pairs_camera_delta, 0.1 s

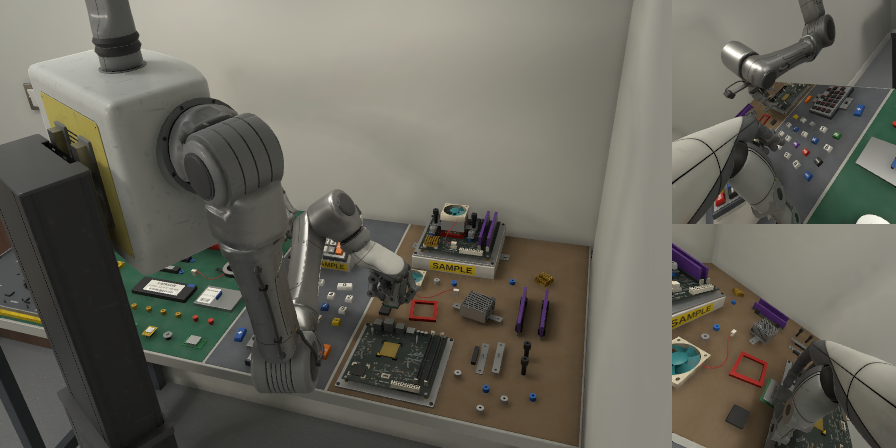R 117 161 1323, 9 86 51, 90 15 -41, 14, tips 16 30 122, 18 72 124, 7 48 68, -11 46 60. L -161 7 1484, 8 86 51, -76 -28 59, 104, tips 9 10 133, 25 -112 135, 7 -113 135, -11 -113 131. Base. Camera 880, -7 -86 -51

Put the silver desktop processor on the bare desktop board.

R: position x=-5 y=+23 z=-37 rotation rx=-0.6 ry=-1.8 rz=-0.7 grip=-14 thumb thumb_x=+0 thumb_y=+13 thumb_z=-4 index index_x=+2 index_y=-13 index_z=-5 middle middle_x=+0 middle_y=-1 middle_z=+0 ring ring_x=+0 ring_y=+0 ring_z=+0 | L: position x=+0 y=+0 z=+1 | base forward=+0 left=+0 turn_left=+0.0
